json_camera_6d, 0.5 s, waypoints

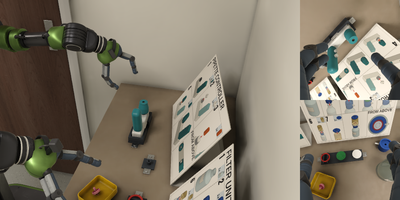R -153 197 702, 73 63 25, -25 59 -77, 126, tips 0 -75 146, 12 74 147, -12 74 147. L -94 -83 1136, 43 74 53, 79 -59 18, 75, tips 0 46 145, 12 -45 147, -12 -45 147. Base. Camera 828, 1 -80 -60
{"right": {"position": [-0.153, 0.197, 0.702], "rotation": [0.634, -0.505, -0.585, -0.246, 0.586, -0.772], "gripper": 0.126, "thumb": [0.000, -0.075, 0.146], "index": [0.012, 0.074, 0.147], "middle": [-0.012, 0.074, 0.147]}, "left": {"position": [-0.094, -0.083, 1.136], "rotation": [-0.444, -0.336, 0.831, 0.788, -0.588, 0.183], "gripper": 0.075, "thumb": [0.000, 0.046, 0.145], "index": [0.012, -0.045, 0.147], "middle": [-0.012, -0.045, 0.147]}, "base": [0.000, 0.000, 0.000]}

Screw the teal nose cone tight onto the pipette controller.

{"done": true}
